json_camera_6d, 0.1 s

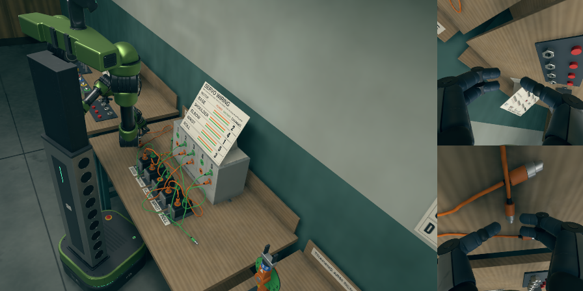R -539 -60 2220, -25 70 67, -82 22 -53, 28, tips 0 -23 130, 12 22 131, -12 22 131. L -691 -311 2205, 22 27 94, -97 18 18, 30, tips 0 24 129, 12 -23 131, -12 -23 131. Base. Camera 1359, 11 -80 -59
{"right": {"position": [-0.539, -0.060, 2.220], "rotation": [0.523, 0.679, -0.515, -0.816, 0.224, -0.534], "gripper": 0.028, "thumb": [0.000, -0.023, 0.130], "index": [0.012, 0.022, 0.131], "middle": [-0.012, 0.022, 0.131]}, "left": {"position": [-0.691, -0.311, 2.205], "rotation": [0.124, 0.946, -0.299, -0.967, 0.183, 0.180], "gripper": 0.030, "thumb": [0.000, 0.024, 0.129], "index": [0.012, -0.023, 0.131], "middle": [-0.012, -0.023, 0.131]}, "base": [0.000, 0.000, 0.000]}

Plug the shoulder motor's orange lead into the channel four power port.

{"right": {"position": [-0.539, -0.054, 2.225], "rotation": [0.522, 0.682, -0.512, -0.816, 0.224, -0.532], "gripper": 0.027, "thumb": [0.000, -0.023, 0.130], "index": [0.012, 0.022, 0.131], "middle": [-0.012, 0.021, 0.131]}, "left": {"position": [-0.691, -0.311, 2.205], "rotation": [0.124, 0.946, -0.299, -0.966, 0.183, 0.180], "gripper": 0.030, "thumb": [0.000, 0.024, 0.129], "index": [0.012, -0.023, 0.131], "middle": [-0.012, -0.023, 0.130]}, "base": [0.000, 0.000, 0.000]}
